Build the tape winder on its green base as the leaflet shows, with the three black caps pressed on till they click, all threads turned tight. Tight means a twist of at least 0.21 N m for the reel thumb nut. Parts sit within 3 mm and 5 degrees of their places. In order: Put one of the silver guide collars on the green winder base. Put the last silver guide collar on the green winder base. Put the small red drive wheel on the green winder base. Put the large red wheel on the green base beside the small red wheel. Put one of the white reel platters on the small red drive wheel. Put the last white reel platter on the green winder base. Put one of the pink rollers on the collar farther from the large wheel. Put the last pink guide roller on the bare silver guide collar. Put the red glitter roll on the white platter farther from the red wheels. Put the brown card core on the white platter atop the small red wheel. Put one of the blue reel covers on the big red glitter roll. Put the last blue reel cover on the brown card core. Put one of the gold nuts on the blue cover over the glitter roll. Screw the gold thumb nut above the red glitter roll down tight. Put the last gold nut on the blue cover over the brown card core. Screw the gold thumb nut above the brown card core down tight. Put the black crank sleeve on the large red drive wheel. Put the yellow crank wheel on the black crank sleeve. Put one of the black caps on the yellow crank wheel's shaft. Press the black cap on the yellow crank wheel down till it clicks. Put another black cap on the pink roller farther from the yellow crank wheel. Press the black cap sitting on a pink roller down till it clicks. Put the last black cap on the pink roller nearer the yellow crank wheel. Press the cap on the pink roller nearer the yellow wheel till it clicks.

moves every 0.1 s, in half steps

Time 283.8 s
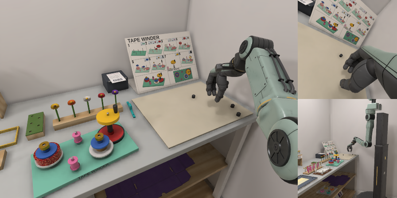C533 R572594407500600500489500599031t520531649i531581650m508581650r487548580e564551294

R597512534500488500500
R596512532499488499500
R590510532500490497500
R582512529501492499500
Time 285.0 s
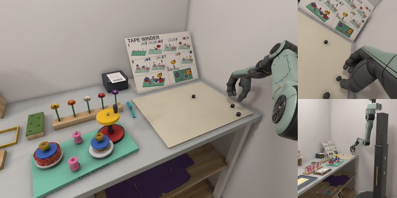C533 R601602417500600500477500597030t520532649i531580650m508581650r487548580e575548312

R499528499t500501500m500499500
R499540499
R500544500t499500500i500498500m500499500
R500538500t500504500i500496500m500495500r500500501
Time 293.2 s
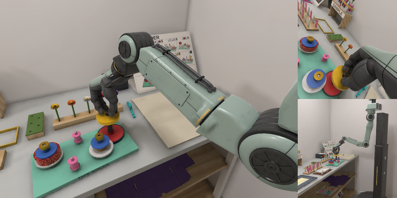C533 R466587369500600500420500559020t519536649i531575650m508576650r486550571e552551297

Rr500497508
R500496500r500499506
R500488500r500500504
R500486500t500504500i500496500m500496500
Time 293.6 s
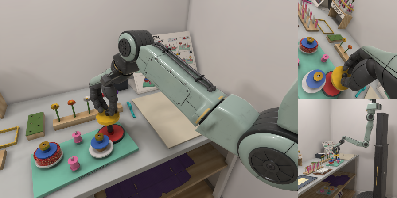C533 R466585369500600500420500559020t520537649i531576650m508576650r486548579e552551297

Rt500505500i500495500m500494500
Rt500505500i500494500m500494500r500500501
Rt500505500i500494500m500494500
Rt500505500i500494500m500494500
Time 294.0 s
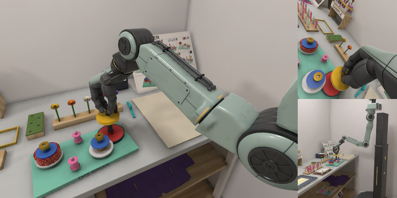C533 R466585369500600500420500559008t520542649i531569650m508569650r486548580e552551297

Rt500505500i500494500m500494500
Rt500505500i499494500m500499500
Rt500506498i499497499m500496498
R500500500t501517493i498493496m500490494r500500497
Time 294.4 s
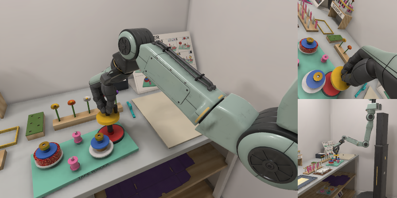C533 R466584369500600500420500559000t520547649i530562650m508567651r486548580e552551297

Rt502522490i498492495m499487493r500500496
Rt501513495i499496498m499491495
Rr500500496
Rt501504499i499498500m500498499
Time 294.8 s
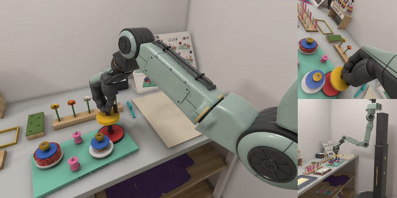C533 R466584370500600500420500559000t520552646i530562649m507563649r486548575e552551297

Rt500499500i499500500m501500500r500501497
Ri500499500r500501499
R500504497t501501500m500499500r500501501
R500508497t501503499i500498499
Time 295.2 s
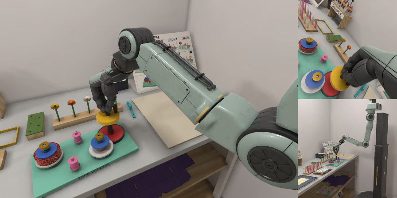C533 R466584370500600500420500559000t520551647i531563650m508563649r486549573e552551297

R500512497i499497499m500498499
R500516497t501501500i499499499m500499499
R500520497
R499524496
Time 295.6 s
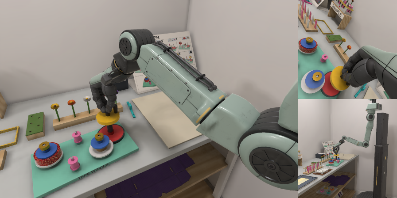C533 R466585370499600500420499559000t519551647i530563649m508563649r486550574e552551297

R497528497r500499501
R497532497
R497536497
R497542497
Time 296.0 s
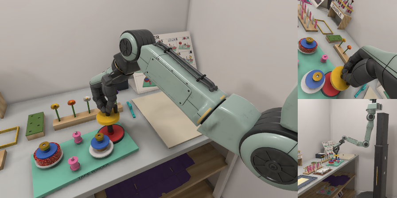C533 R466585370499600501420499560000t519551647i530563649m508564649r486549575e552551297

R497546497
R496504504499500499500
hold
R493506504
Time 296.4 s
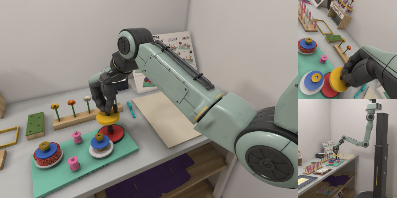C533 R465584370500600500420500559000t519549647i530563649m508563648r486549575e551551298

Rr500500501
hold
hold
R503484503m500499500
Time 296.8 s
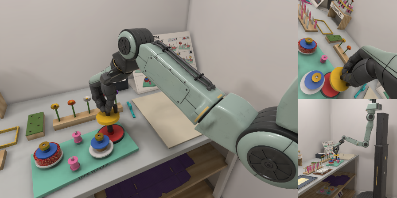C533 R465584370499600500420500559000t519550647i530563649m508563649r486549576e551551298

R514462506500504500500i500499500
R544458517500510500500t500497501i501503501m500504501r500500501
R578472527500518500500t500488501i501512501m500512501r500500503
R596488535500522500500t500482501i501511500m500517501r500500504
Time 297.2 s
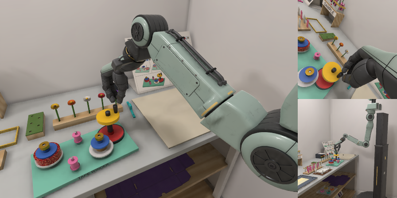C533 R477577375499600500426499567009t520543648i531570650m508571650r486549578e554551297

R601498538499522499500i500514500
R601500541499522499500m500507500
R601502538501524499500t500497500
R603502537501524499500
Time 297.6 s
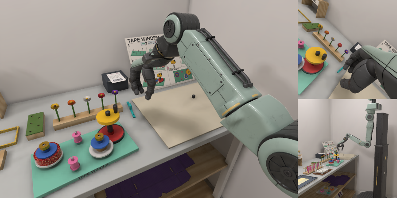C533 R499577383499600500439499579030t520532648i531581650m508581650r486549580e559552292

R606502534500524497500
R606500531500524497500
R605502530500524497500
R605502530500524497500
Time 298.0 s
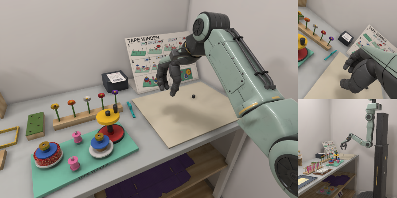C533 R519577389499600500452499588031t520531648i531581650m508581650r486549580e562552288

R606500528500522497500
R608500524500522497500
R608502521501524499500
R609502520501524499500
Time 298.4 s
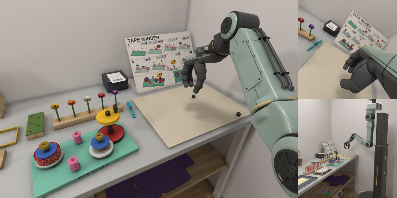C533 R546577395498600501470499595031t520531648i531581650m508581650r486549580e562552287

R608502519500524497500
R607502517499524499500
R608502516499524499500
R611500513500524497500
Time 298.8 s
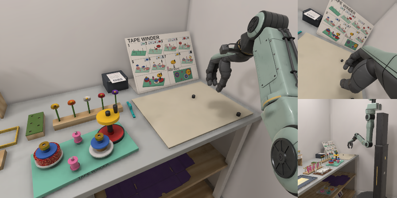C533 R569577398498600500487500599031t520531648i531581650m508581650r486549580e563552290

R610502512500524497500
R609506510500524497500
R606516510500522497500
R592542509500520497500
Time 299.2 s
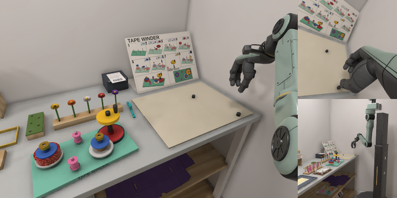C533 R592580400498600501504500600031t520531648i531581650m508581650r486549580e565551294

R575568508500516497500
R545586505500510497500
R520590501
R504576499
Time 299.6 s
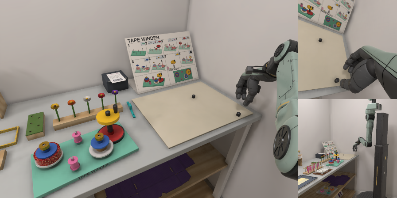C533 R601596401499600500510500599031t520531648i531581650m508581650r486549580e566551294

R500552500
R499526501
hold
R500502500
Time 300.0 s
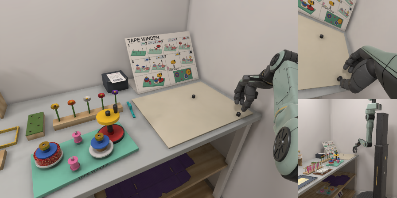C533 R601603401499600501510499599031t520531648i531581650m508581650r486549580e565551293

hold
R500504500t500501500i500499500m500498500
R500522500t500503500m500499500r500500499
R500542500499500499500t500507499i500497499m500497499r500500497
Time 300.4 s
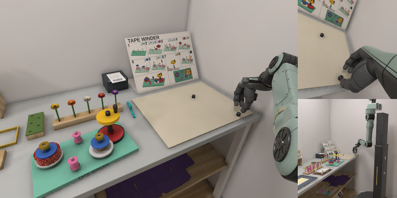C533 R601605401500600501510500599029t520532648i531580650m508580650r486549580e565552293

R500548500t500502500i500498500m500498500r500499500
R500540500t500503500i500496500m500496500r500500501
R501524499
Rt500499500i500501500m501500500
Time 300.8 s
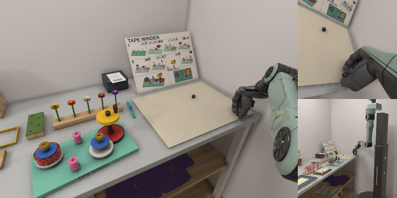C533 R601613401500600500510500599020t520537648i531576650m508576650r486549580e565552293

Rt500504499i500499499m500498499r500500498
Rt500505499i500498500r500500496
Rt500507499i500497500m500497499
Rt500497501i500502501m500501501r500500502
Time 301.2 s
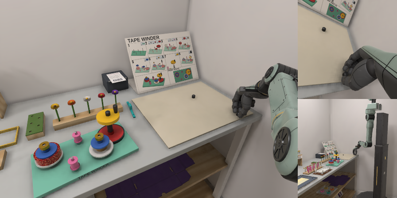C533 R601613401500600500510500599013t520542647i531575649m508574649r486549576e565552293

Rt500498501i500499500m500498501
Rt500500501i500496500m500497501
Rm500496500
Rt500504500i500496500m500495500
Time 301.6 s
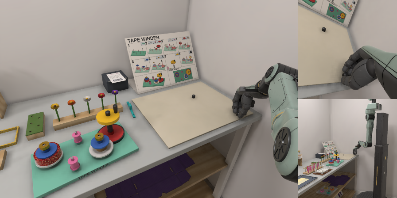C533 R601613401500600500510500599013t520540649i531572650m508572650r486549579e565552293

Rt500504500i500496500m500495500
Rt500499500i500496500m500498500
Rt500501500i499500500
Rt500506498i499500499m500498498r500500499
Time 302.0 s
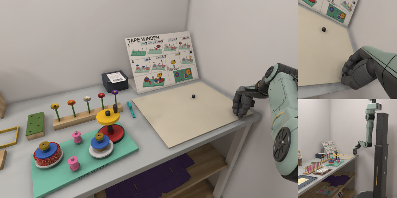C533 R601613401500600500510500599011t520540649i530570650m508569650r486549579e565551293

Rt501510497i499498499m500496498r500500496
Rt501510497
Rt500508498i500496499r500500496
Rr500500497
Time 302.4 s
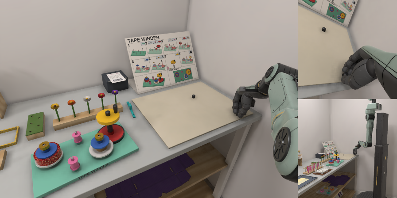C533 R601613401500600500510500599008t520542648i530571650m508569650r486549575e565552293

Rm499495498r500500497
Rr500501497
R499496501
R499474501r500501497
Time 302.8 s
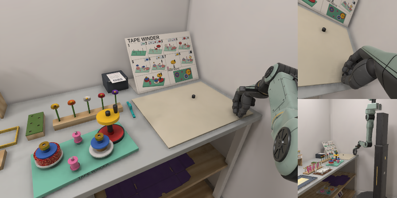C533 R601612401500600500510500599008t520542648i531570650m508569650r486550571e565552293

R497448500
R490422495m500496499r500501497
R479404492499496501500
R461404489499492501500
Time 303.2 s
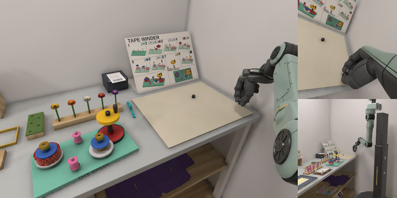C533 R598594400500600500508500600008t520542648i531570650m508569650r486551568e565552292

R443414484499488501500
R423434477499486501500
R409452474500482500500
R400472469499480501500
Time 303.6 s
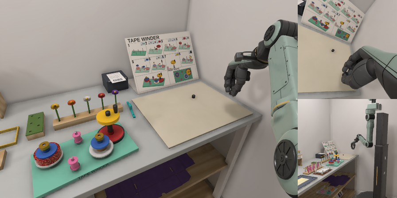C533 R580581395501600500497500600008t520542648i531570650m508569650r486551568e562552288

R396486467499480501500
R396496467499480501500
R396500467500480503500
R396502465500480503500
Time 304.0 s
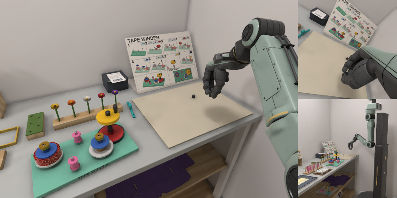C533 R558580387501600500482500598008t520542648i531570650m508569650r486551568e561551279

R394502463500480503500
R396500462500478503500
R396500462500478503500
R397502460499480501500
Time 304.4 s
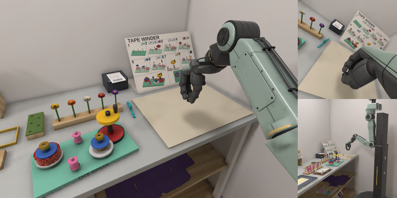C533 R535580379501600500467500595008t520542648i531570650m508569650r486551568e564551273

R396502459499480501500
R397500458500478503500
R398500455500478503500
R399502453500480503500
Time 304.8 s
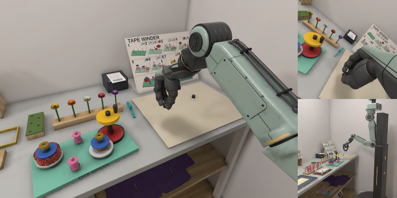C533 R513580370501600500453500588008t520542648i531570650m508569650r486551568e569551273

R399502453500480503500
R401500452499480501500
R399500451499480501500
R401502449497478503500
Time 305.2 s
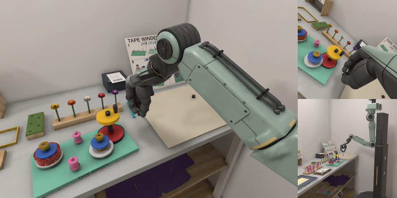C533 R492580359501600500441500581008t520542648i531570650m508569650r486551568e570551278

R402500448497478503500
R401500446500480503500
R401500446500480503500t499507498m500496498r500501500
R404502444499478501500
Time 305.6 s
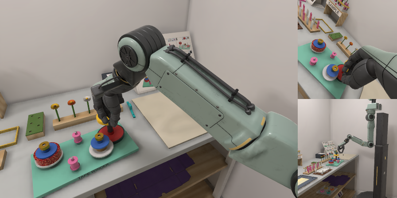C533 R471580347501600500429500571008t520542648i531570650m508569650r486551568e565552285

R404502444499480501500
R404506444499480501500
R408516448499480501500
R426540456499484501500
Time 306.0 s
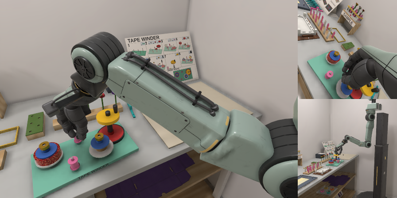C533 R451583336501600500420501560008t520542648i531570650m508569650r486552568e554551290

R447562467500488503500
R471562483
R489548494
R499526499499498501500
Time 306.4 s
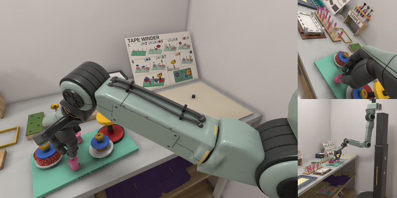C533 R446594332501600500418501557008t520542648i531570650m508569650r486552568e552551290

hold
R500502500
hold
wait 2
R500502500
